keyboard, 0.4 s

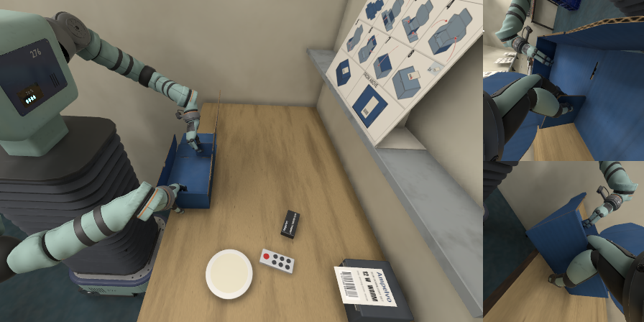R -169 587 417, 32 94 7, 0 -7 100, 36, tips 13 15 105, 18 63 105, 3 63 105. L -143 563 664, 42 90 -6, 13 0 99, 0, tips 14 -34 104, 17 -43 106, 5 -44 105. Base. Camera 1405, 2 68 73, 100 -3 0

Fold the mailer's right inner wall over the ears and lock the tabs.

R> d2 r45 s3 j4 z2 thumb 0 -1 0 index -1 1 0 middle 0 2 0 L> thumb -4 28 14 index 1 -21 10 middle 0 -9 3
